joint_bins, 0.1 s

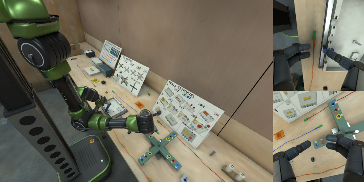R joints 52 2 109 60 -110 71, 444 -459 150, 47 1 -88, -31 -93 -18, 35, tips 0 -27 129, 12 26 131, -12 26 131. L joints -67 -10 107 -39 -79 -112, 287 -72 25, 4 -1 -100, 100 -1 4, 37, tips 0 27 128, 12 -27 131, -12 -27 131. Torso joints 695. Base. Camera 64 -772 780, 49 62 -61, 79 -61 2

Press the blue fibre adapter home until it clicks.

128 128 128 128 128 128 72 128 128 128 128 128 128 128 128 128 128 128 128 128 127 128 75 128 127 129 128 128 128 128 128 128 128 128 128 128
